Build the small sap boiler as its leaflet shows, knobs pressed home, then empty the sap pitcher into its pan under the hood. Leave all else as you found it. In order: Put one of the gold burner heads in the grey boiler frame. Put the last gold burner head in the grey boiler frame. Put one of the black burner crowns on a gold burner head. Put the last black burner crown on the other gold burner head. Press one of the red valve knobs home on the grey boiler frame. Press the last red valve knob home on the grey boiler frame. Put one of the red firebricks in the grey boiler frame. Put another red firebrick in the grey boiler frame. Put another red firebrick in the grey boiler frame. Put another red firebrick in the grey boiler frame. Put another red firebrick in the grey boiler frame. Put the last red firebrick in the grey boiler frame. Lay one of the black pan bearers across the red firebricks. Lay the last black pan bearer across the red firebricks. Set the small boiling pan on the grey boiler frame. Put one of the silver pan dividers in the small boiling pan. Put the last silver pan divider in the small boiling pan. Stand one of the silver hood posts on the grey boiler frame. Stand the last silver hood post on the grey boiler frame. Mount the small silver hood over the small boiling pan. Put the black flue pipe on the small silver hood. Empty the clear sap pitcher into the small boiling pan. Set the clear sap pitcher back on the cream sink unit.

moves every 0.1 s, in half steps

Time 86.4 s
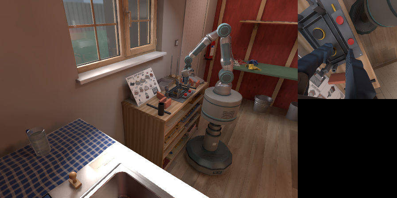C528 R596667635501600501520501402041e661533618

R396498417498456500500
R398498418498458502500
R398498418498458502500
R396498419498456502500
R394500419498456502500
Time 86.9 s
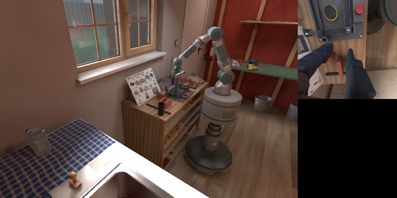C528 R568666614501600501557500418041e642539612

R396500419498458502500
R404504422498458502500
R414510432498460502500
R434528449498470502500
R462550471
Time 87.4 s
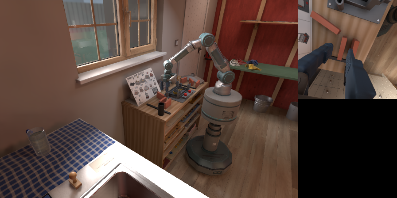C528 R546671597501600501580499440041e624550605

R486560486500496502500
R497556495
R500542498
R502526500
R502512500
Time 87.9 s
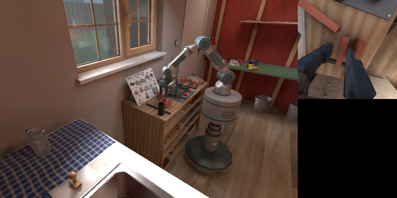C528 R544683596501600501581500441041e617556603

hold
hold
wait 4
R502514500498500502500
R502532502
R501542504
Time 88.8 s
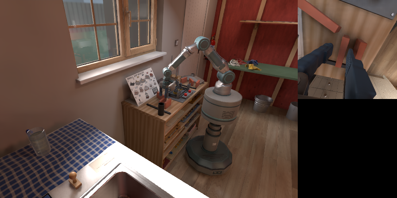C528 R544687596500600500580500441041e615558604

R500540502
R500534500
R500524502
R500512502
hold
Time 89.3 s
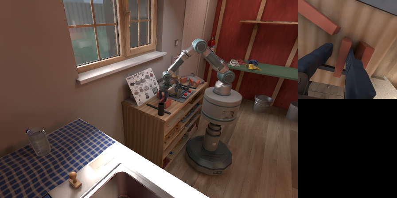C528 R544695597500600499581500441041e611562604

hold
R502498498500500500460
hold
hold
hold
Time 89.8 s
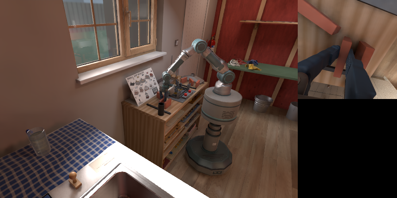C528 R544695597500600499581499441022e610562604

R502498500
hold
R502494500
R502474500
R502450500
R502440498
